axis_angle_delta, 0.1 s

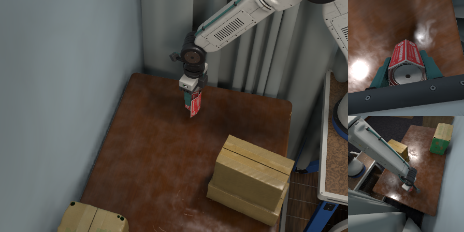R 786 -13 86, -1 0 -100, -27 -96 0, 54. Camera 615 960 1272, 14 -59 -80, -97 -24 0

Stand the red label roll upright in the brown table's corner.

position: 4.7 -0.9 0.0; rotation: -0.14 -0.42 0.90 1.1; gripper: 5.2
